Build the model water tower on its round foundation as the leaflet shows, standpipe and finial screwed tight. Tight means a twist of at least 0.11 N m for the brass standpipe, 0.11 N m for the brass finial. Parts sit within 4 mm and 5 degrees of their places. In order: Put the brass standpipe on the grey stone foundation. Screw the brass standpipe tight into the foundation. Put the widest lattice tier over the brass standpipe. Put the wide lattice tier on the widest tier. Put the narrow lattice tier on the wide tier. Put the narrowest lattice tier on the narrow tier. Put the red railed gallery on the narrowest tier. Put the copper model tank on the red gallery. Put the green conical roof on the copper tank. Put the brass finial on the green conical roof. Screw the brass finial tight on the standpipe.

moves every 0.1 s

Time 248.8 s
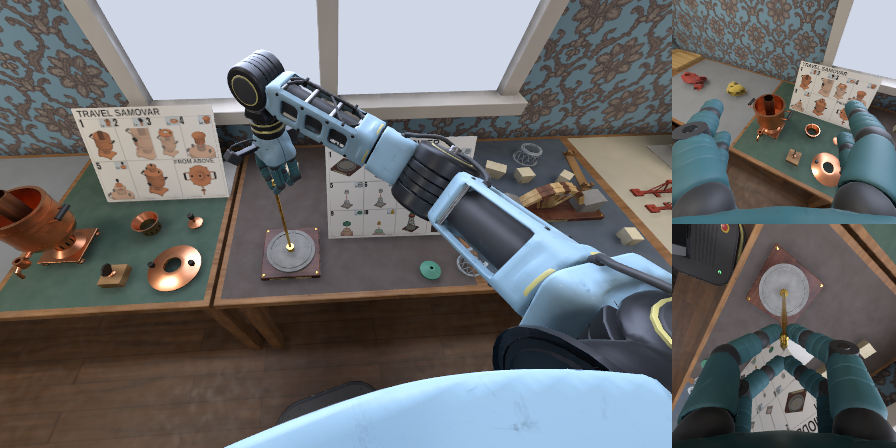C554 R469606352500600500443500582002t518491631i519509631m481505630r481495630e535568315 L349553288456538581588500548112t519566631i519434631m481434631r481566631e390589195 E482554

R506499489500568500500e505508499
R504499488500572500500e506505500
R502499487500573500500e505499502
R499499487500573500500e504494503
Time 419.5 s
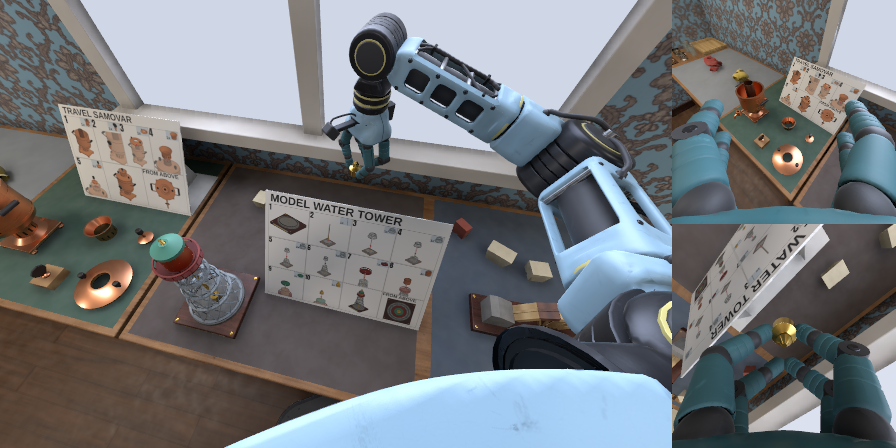C554 R512595354498600503445496583017t519484631i519517631m481507628r481494628e577560315 L348553288455538581588500548112t519566631i519434631m481434631r481566631e389589193 E482554

B475543524
B471549528
R500499498 B469553530
B468555531
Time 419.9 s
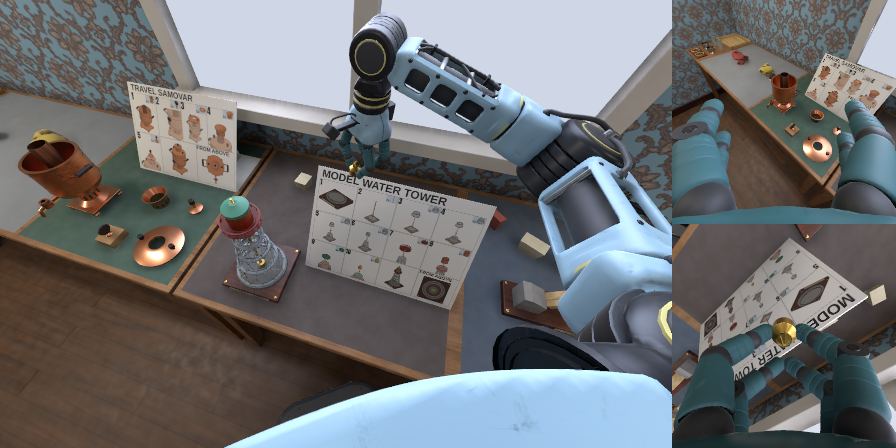C554 R513595355498600503445496583017t519484631i519517631m481507628r481494628e582561318 L349553288456538581588500548112t519566631i519434631m481434631r481566631e392589198 E482554

B467556532
B467554532
B470551529
B474546526
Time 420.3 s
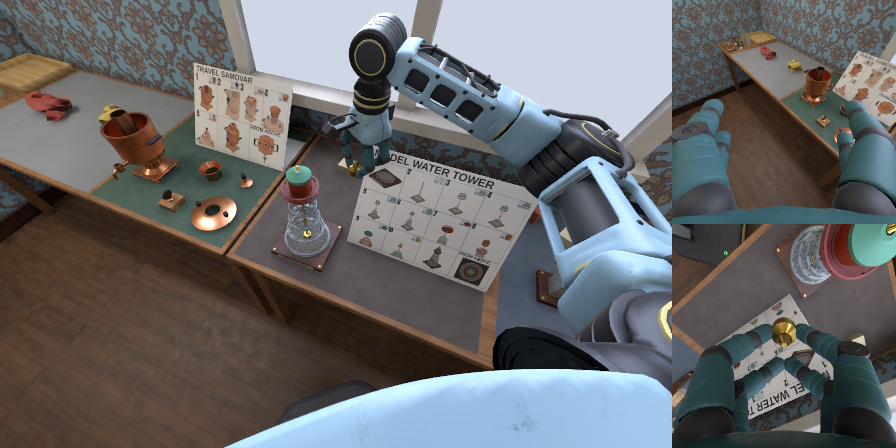C554 R513595355498600503445496583017t519484631i519517631m481507628r481494628e582561319 L349553289456538582588499548112t519566631i519434631m481434631r481566631e393589199 E482554

B478539522
B482530517
B488520511
B495510505
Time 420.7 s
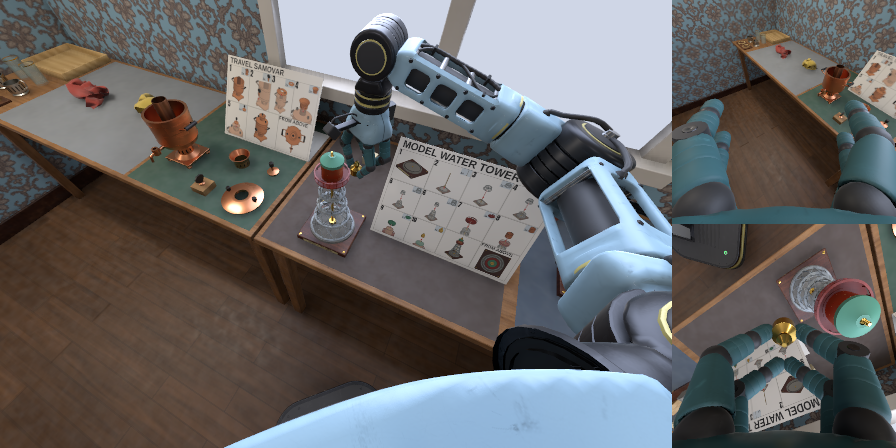C554 R514595356498600503445496583017t519484631i519517631m481507628r481494628e580561318 L349553289456538582588500548112t519566631i519434631m481434631r481566631e391589197 E482554

hold
hold
hold
hold
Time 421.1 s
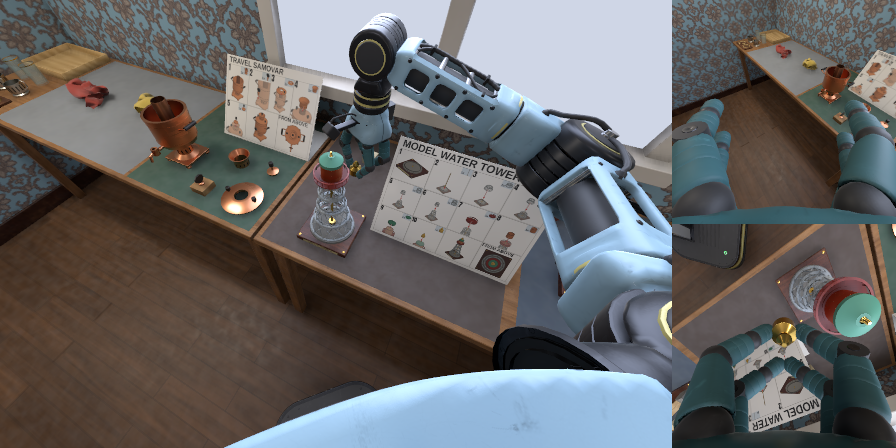C554 R513595355498600503445496583017t519484631i519517631m481507628r481494628e577561316 L348553288456538581588500548112t519566631i519434631m481434631r481566631e389588194 E482554

hold
hold
hold
hold
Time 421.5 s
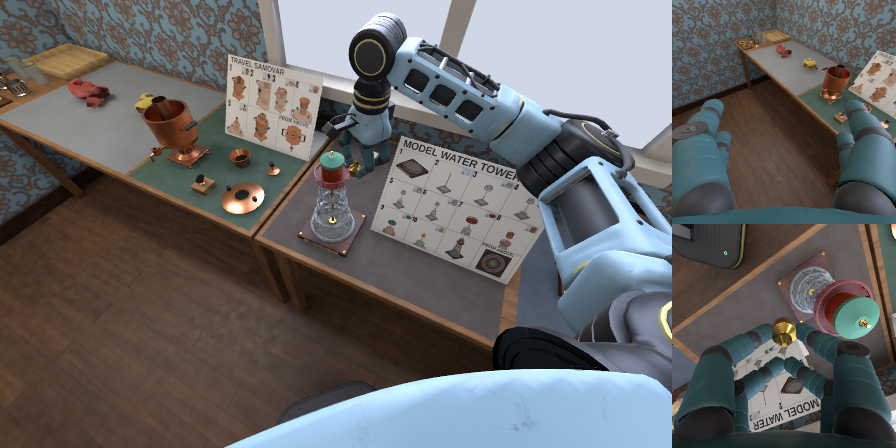C554 R513595355498600503445496583017t519484631i519517631m481507628r481494628e578561317 L349553289456538581588500548112t519566631i519434631m481434631r481566631e390589195 E482554

R495494524
R487489546
R479494563
R476503563500499500500
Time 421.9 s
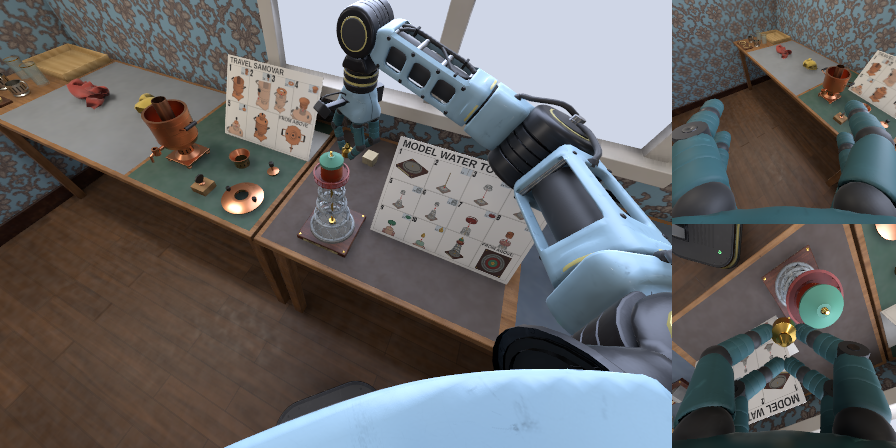C554 R508593370498600501445498583017t519483631i519517631m481507628r481494628e567558320 L349553289456538581588500548112t519566631i519434631m481434631r481566631e390589195 E482554

R482507545
hold
hold
hold
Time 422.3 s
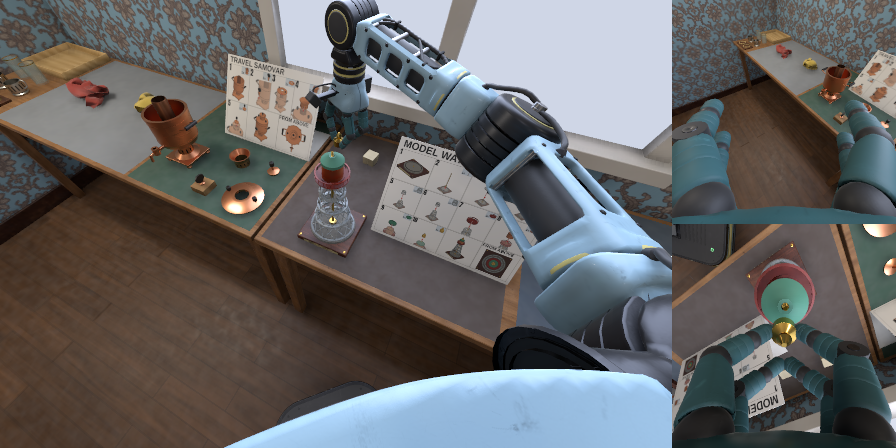C554 R504595378498600502444497583017t519483631i519517631m481507628r481494628e555555321 L349553288456538581588500548112t519566631i519434631m481434631r481566631e390589195 E482554

hold
R501500500
hold
hold
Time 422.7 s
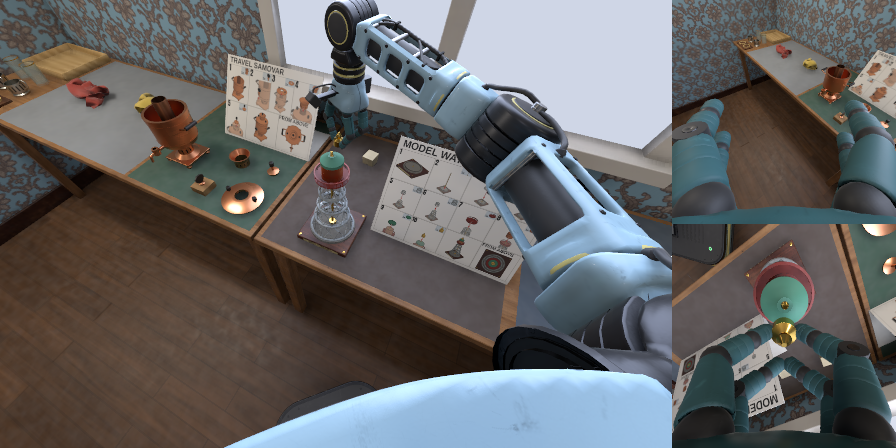C554 R504595379498600502444497583017t519483631i519517631m481507628r481494628e555555321 L349553288456538581588500548112t519566631i519434631m481434631r481566631e390589195 E482554

hold
R500500498
R499501498
R497502497
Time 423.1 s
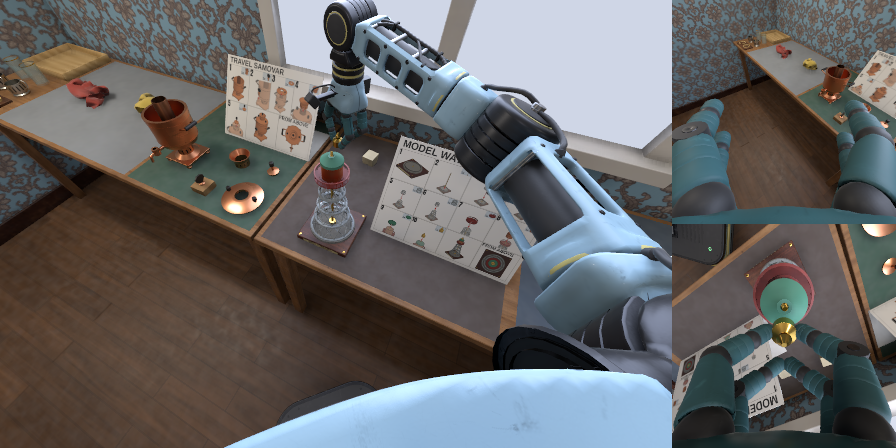C554 R503595379498600503444497583017t519483631i519517631m481507628r481494628e555555321 L349553288456538581588500548112t519566631i519434631m481434631r481566631e390589195 E482554

R496502497
R495502497499500500500
R495502497
R495502497
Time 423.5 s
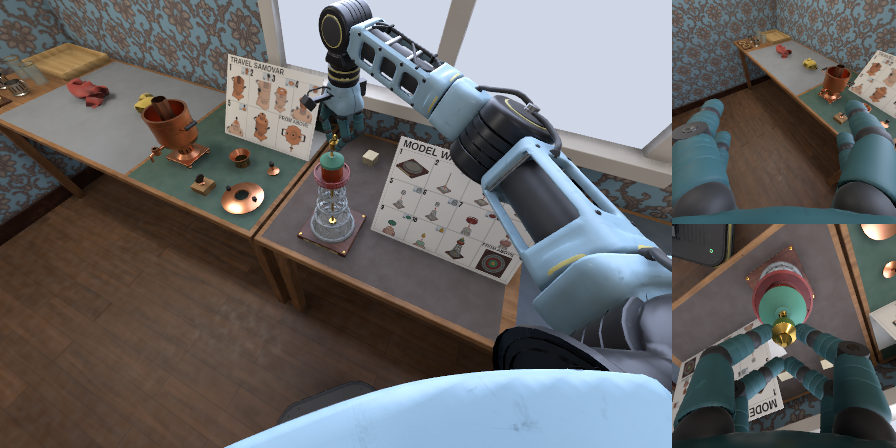C554 R501596378498600502444498583017t519484631i519517631m481507628r481494628e554555321 L349553288456538581588500548112t519566631i519434631m481434631r481566631e390589195 E482554

R496503497
R496503497
R498504497500500500500
R499504498
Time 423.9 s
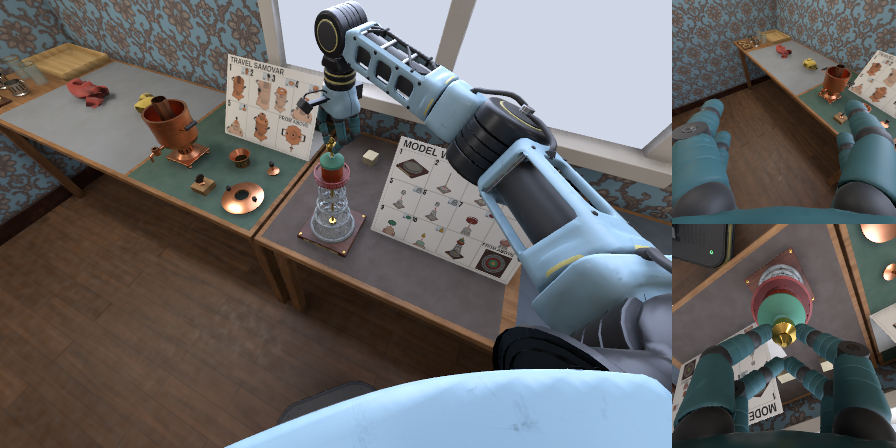C554 R500597377498600501444498583017t519483631i519517631m481507628r481494628e552556321 L349553288456538581588500548112t519566631i519434631m481434631r481566631e390589195 E482554

R500505498
R501505499
R501505499
R502506499
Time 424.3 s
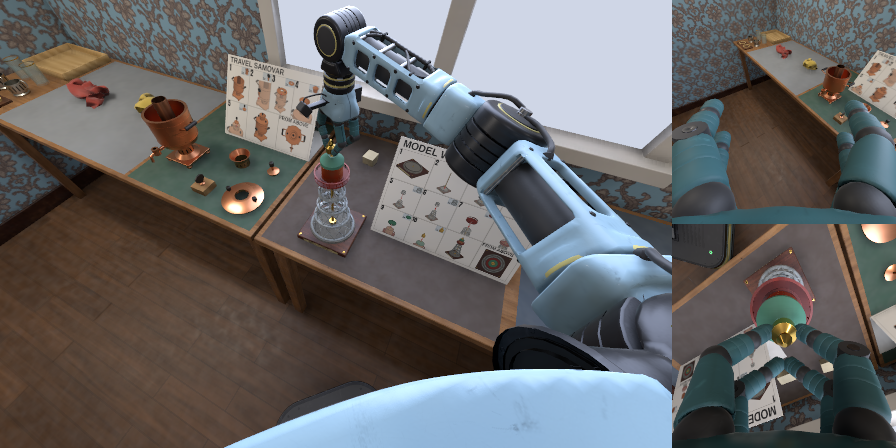C554 R500599377498600502444498583017t519484631i519517631m481507628r481494628e552557321 L349553288456538581588500548112t519566631i519434631m481434631r481566631e390589195 E482554

R502507499
R502499500t500509497i500483493m500495498r500505498
Rt500508498
hold
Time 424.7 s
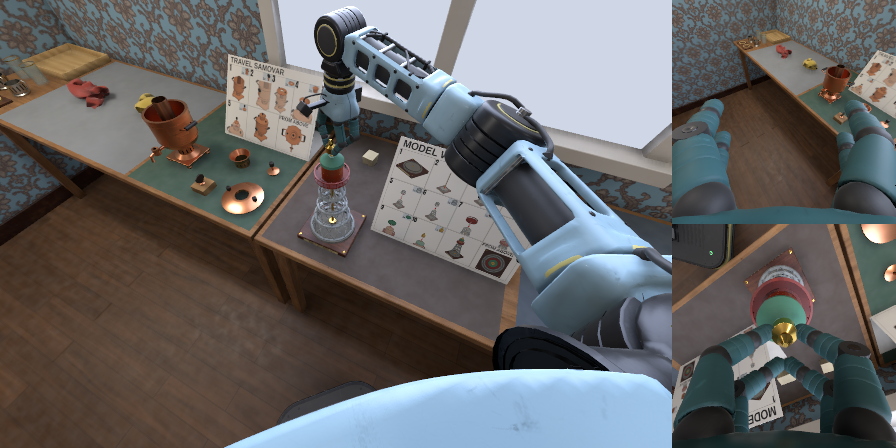C554 R500599377498600501444498583017t519484631i519517631m481507628r481494628e552557321 L349553289456538581588500548112t519566631i519434631m481434631r481566631e390589195 E482554

Rr500504498
hold
hold
R502498499i500485494m500496498
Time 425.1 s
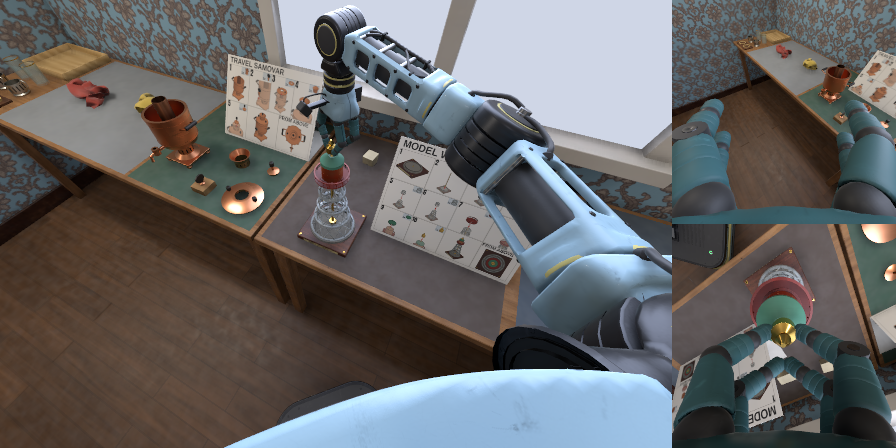C554 R500599377498600501444498583017t519483631i519516631m481506628r481494628e552557321 L349553288456538581588500548112t519566631i519434631m481434631r481566631e390589195 E482554

R502496499
hold
R501497498500500500500i500486495m500497499r500503499
hold
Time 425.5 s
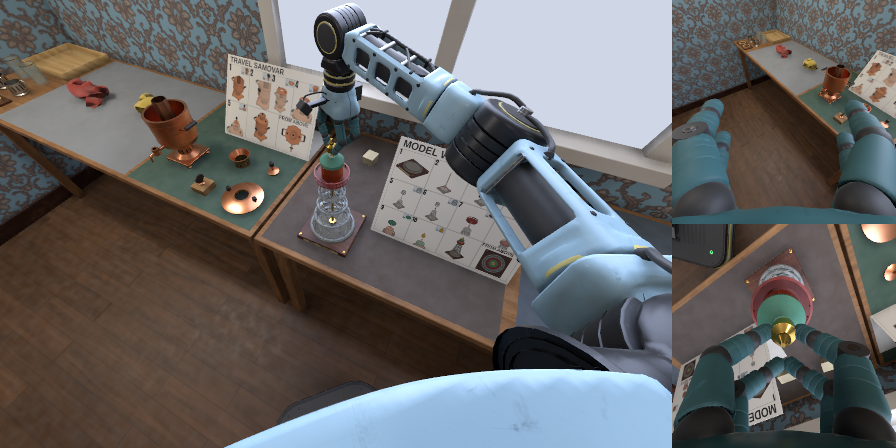C554 R500598377498600501444498583017t519483631i519516631m481507628r481494628e552556321 L349553288456538581588500548112t519566631i519434631m481434631r481566631e390589195 E482554

Rt500508497m500498499r500502499
hold
Ri500487495
Rt500508498m500498499r500502499
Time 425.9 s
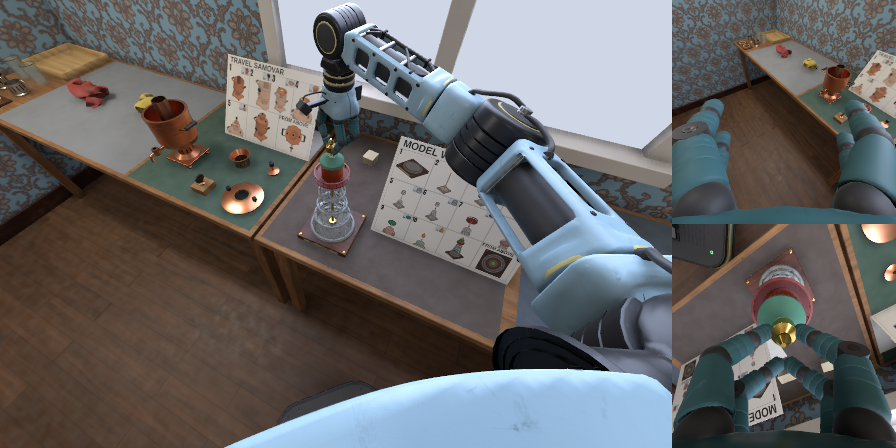C554 R500598377498600501444498583017t519483631i519516631m481507628r481493628e552556321 L349553288456538581588500548112t519566631i519434631m481434631r481566631e390589195 E482554

hold
R502499499t500509497i500485494m500497498r500503498
hold
Rt500508497i500487495m500498499r500502499
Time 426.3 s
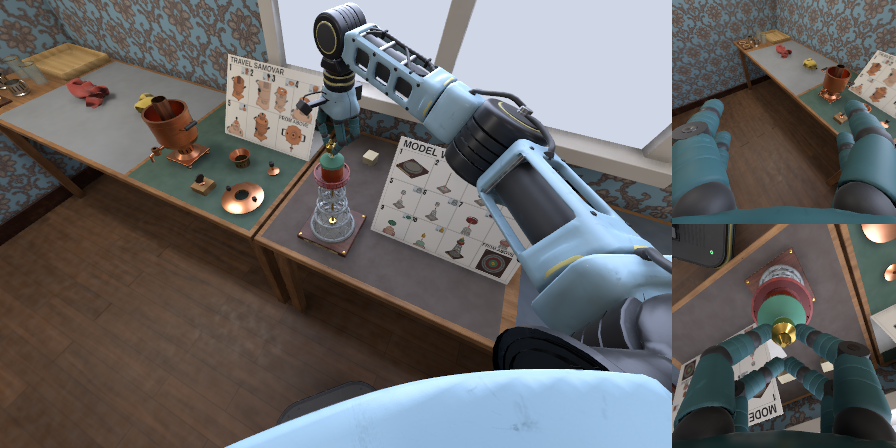C554 R500598377498600501444498583017t519483631i519516631m481507627r481494627e552556321 L349553288456538581588500548112t519566631i519434631m481434631r481566631e390589195 E482554

R502499498
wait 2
R502499499t500509497i500486495m500497499r500503499
R502500499
R502501499
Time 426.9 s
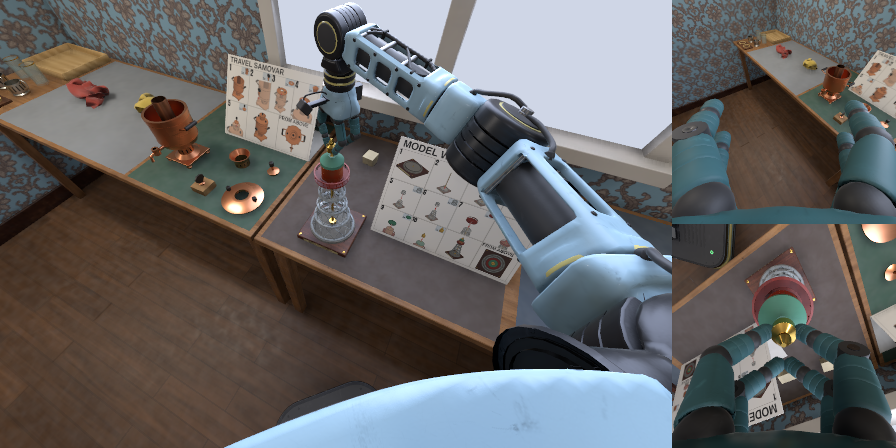C554 R500598377498600501444498583017t519483631i519516631m481507628r481494628e552556321 L349553288456538581588500548112t519566631i519434631m481434631r481566631e390589195 E482554

R503502498
R503503498500500501500
R503504498
R502504498
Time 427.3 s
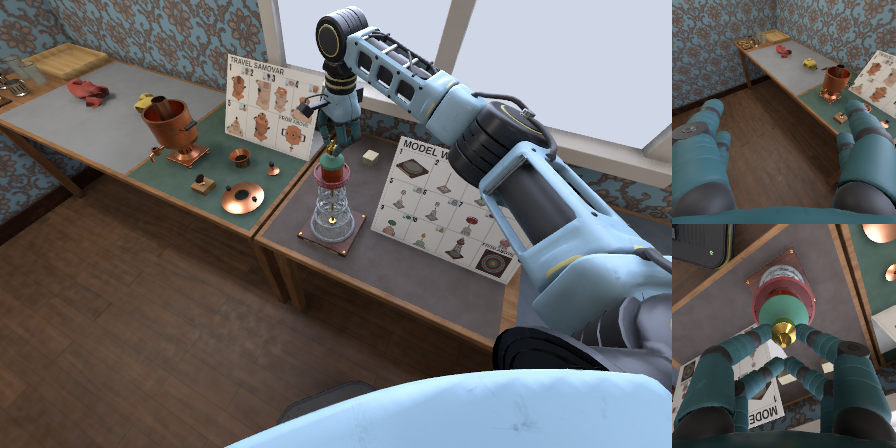C554 R500599377498600501444498583017t519483631i519517631m481507628r481494628e553557321 L349553288456538581588500548112t519566631i519434631m481434631r481566631e390589195 E482554

R502504498
R502505499
R502504499
R502503499
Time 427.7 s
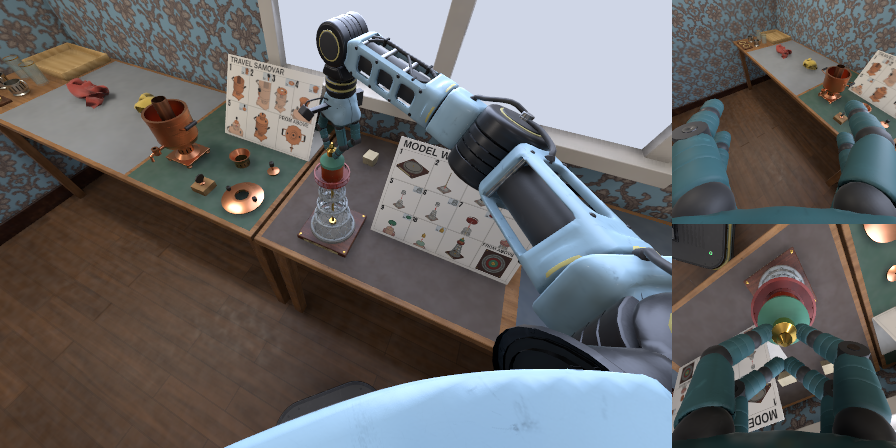C554 R500601377498600501444498583017t519484631i519517631m481507628r481494628e554558320 L349553288456538581588500548112t519566631i519434631m481434631r481566631e390589195 E482554

R502502499t500507498i500486495m500498500r500502500
hold
hold
R502499499i500487495m500499499r500501499
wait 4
R502500499
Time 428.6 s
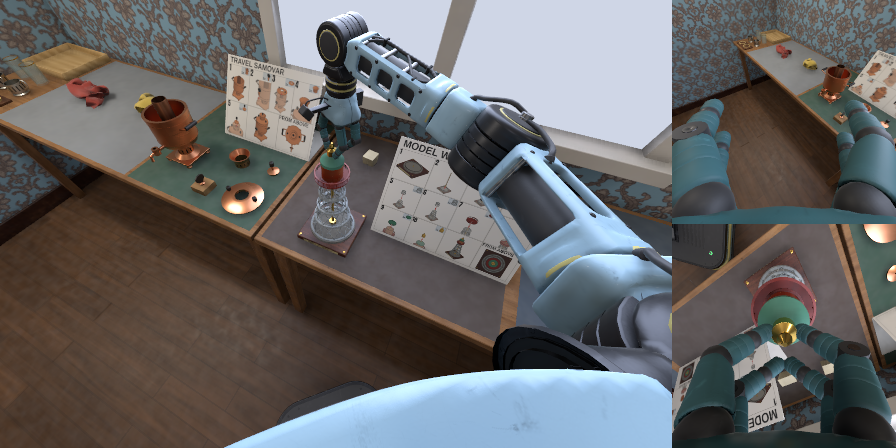C554 R500601377498600501444498583017t519484631i519517631m481507628r481493628e554558321 L349553288456538581588500548112t519566631i519434631m481434631r481566631e390589195 E482554

R503500497500509500500
R504500494500531500500
R505500490500554501500
R504500488500568501500
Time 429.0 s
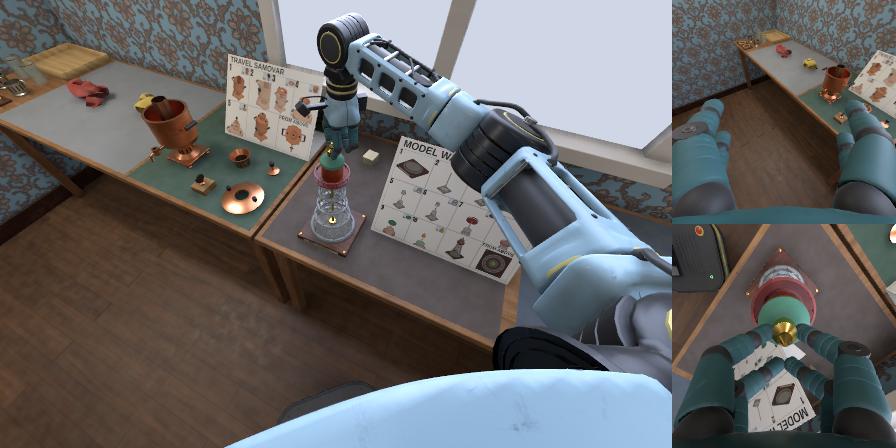C554 R501601375498600502480498598017t519484631i519517631m481507628r481493628e555560320 L349553288456538581588500548112t519566631i519434631m481434631r481566631e390589195 E482554

R502500487500573501500
R499500487500574500500e500507499
R497500488499574500500e497505499
R495500489499575500500e493505499
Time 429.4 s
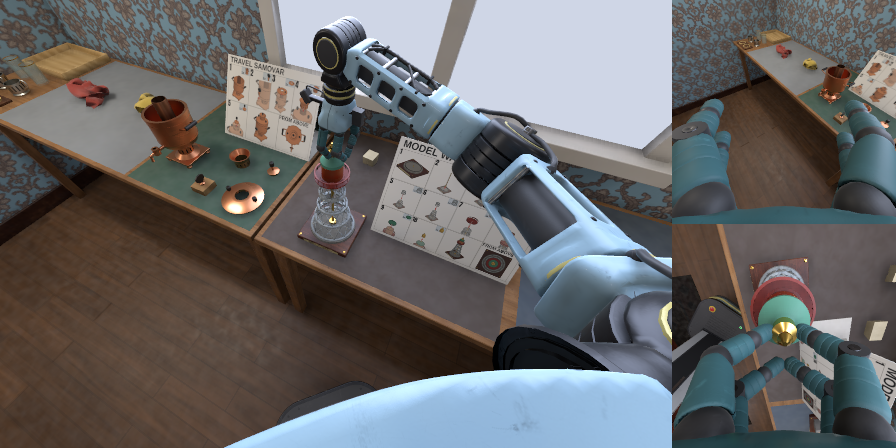C554 R500601371500600503562498579017t519484631i519517631m481507628r481493628e557563320 L349553288456538581588500548112t519566631i519434631m481434631r481566631e390589195 E482554

R493500491499575500500e489506498
R491500493500575500500e485505499
R490500495500575500500e483503499
R490500498500575500500
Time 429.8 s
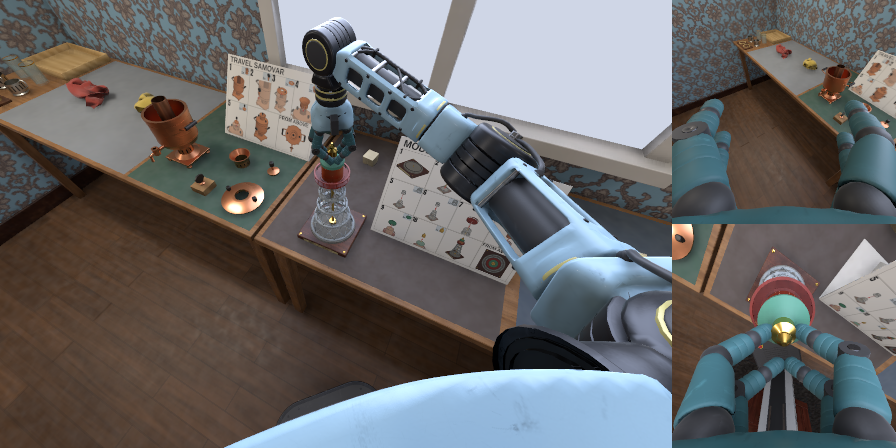C554 R497601369502600501600498503017t519483631i519517631m481507628r481493628e553564319 L349553288456538581588500548112t519566631i519434631m481434631r481566631e390589194 E482554

R491500499500565500500t500504499i500493498m500499500r500501500
R495500499500542500500t500501500i500499500m500499500r500501500
R500500498500510500500t500499500i500502500m500502500r500498500
R506500497500474500500t500497500i500504500m500504500r500496500
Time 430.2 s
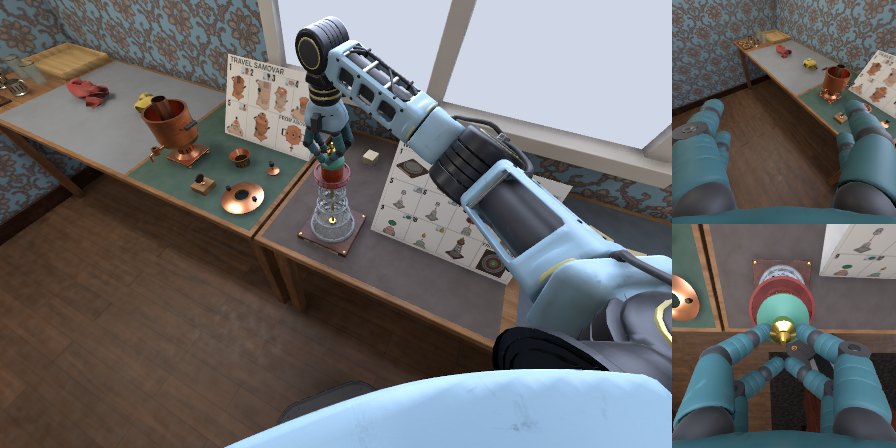C554 R495601369502600501593498462020t519481632i519518631m481508628r481492628e549565319 L349553288456538581588500548112t519566631i519434631m481434631r481566631e390589195 E482554

R510500497500447500500t500493500i500508500m500511501r500489501
R513500498500432500500t500492499m500513502r500487502
R513500501500426500500t500495499i500504500m500512502r500488502e516493502
R513500503500425500500t500499500m500508502r500492502
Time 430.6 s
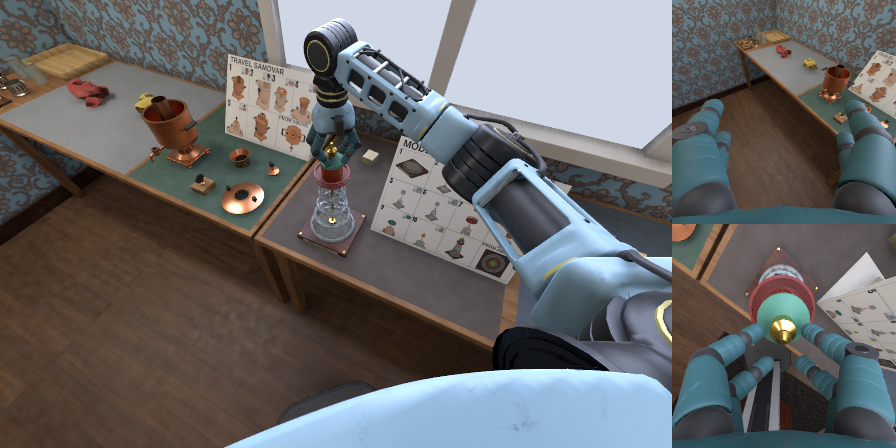C554 R498601369501600502593498538034t519474631i519524631m481520630r481480630e553565320 L349553288456538581588500548112t519566631i519434631m481434631r481566631e390589195 E482554

R511499506500425500500t500501500m500505501r500495501
R510499508500425500500m500503501r500497501
R508499510500425500500
R506500511500425500500
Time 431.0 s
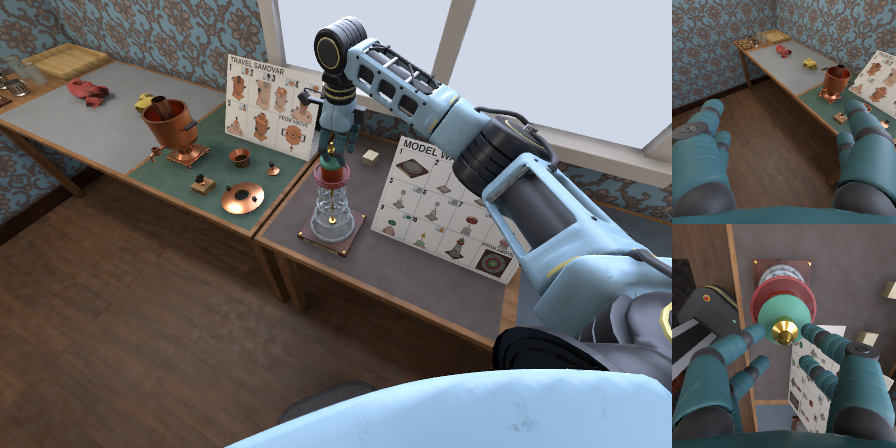C554 R501601373499600502530498595033t519475631i519524631m481524631r481477631e557562320 L349553288456538581588500548112t519566631i519434631m481434631r481566631e390589195 E482554

R503499511500425500500r500499500
R500499511500425500500
R497499510500424500500
R495499509501424500500e486488501
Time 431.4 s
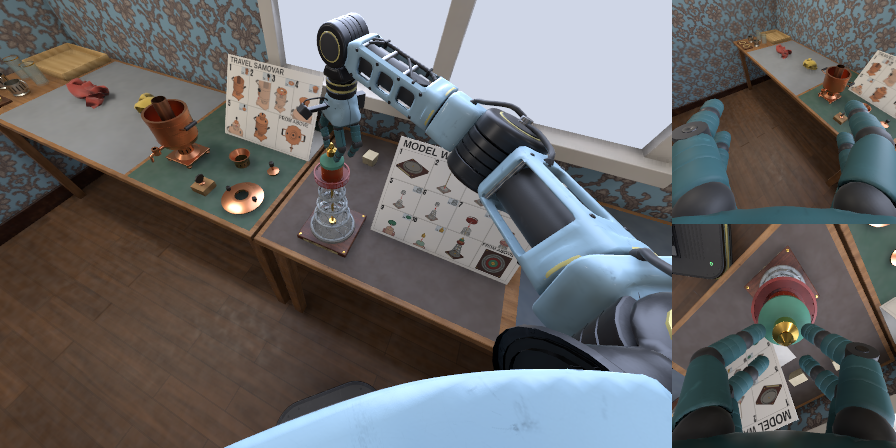C554 R500601376498600501445498584033t519475631i519524631m481524631r481476631e554559320 L349553288456538581588500548112t519566631i519434631m481434631r481566631e390589195 E482554

R493499508501425500500e482487501
R492499506501425500500e481489500
R490500503500425500500e479490498
R489499500500424500500
